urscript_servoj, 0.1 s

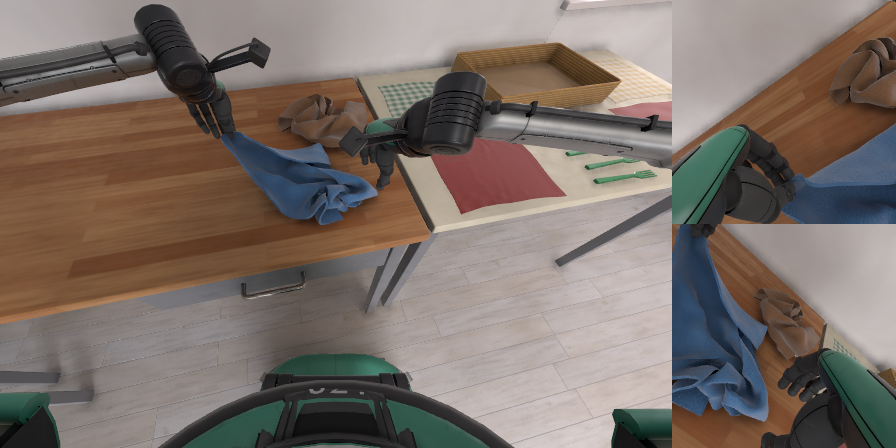R joints 92 51 -90 126 47 -69 66, 479 -74 928, 8 2 -100, 96 29 8, 50, tips 15 15 125, 21 79 125, 4 79 125, -13 80 122, -28 82 110. L joints 101 53 -95 106 54 -78 79, 577 220 943, 1 1 -100, -93 -36 -2, 0, tips 15 -43 122, 19 -59 125, 4 -58 125, -13 -52 122, -28 -54 109. Torso joints 229. Base. Head 0 49. Camera 137 0 1267, 55 0 -84, 0 -100 0
servoj([1.6098, 0.8934, -1.5658, 2.2025, 0.8209, -1.2036, 1.1507]) # right
rq_move(123) # right
set_thumb([0.015, 0.015, 0.125]) # right
set_index([0.021, 0.079, 0.125]) # right
set_middle([0.004, 0.079, 0.125]) # right
set_ring([-0.013, 0.080, 0.122]) # right
set_little([-0.028, 0.082, 0.110]) # right
servoj([1.7619, 0.9272, -1.6580, 1.8503, 0.9349, -1.3595, 1.3791]) # left
rq_move(255) # left
set_thumb([0.015, -0.043, 0.122]) # left
set_index([0.019, -0.059, 0.125]) # left
set_middle([0.004, -0.058, 0.125]) # left
set_ring([-0.013, -0.052, 0.122]) # left
set_little([-0.028, -0.054, 0.109]) # left
set_torso([0.229])
set_base([0.000, 0.000, 0.0000])
set_head([-0.0007, 0.8500])

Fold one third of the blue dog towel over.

servoj([1.6136, 0.8940, -1.5631, 2.2058, 0.8243, -1.2080, 1.1505]) # right
rq_move(122) # right
set_thumb([0.015, 0.014, 0.125]) # right
set_index([0.021, 0.080, 0.125]) # right
set_little([-0.028, 0.081, 0.110]) # right
servoj([1.7875, 0.9859, -1.6624, 1.8938, 0.9468, -1.3859, 1.3940]) # left
set_thumb([0.019, -0.068, 0.109]) # left
set_index([0.020, -0.040, 0.117]) # left
set_middle([0.004, -0.049, 0.121]) # left
set_torso([0.228])
set_base([0.000, 0.000, 0.0001])
set_head([-0.0027, 0.8477])
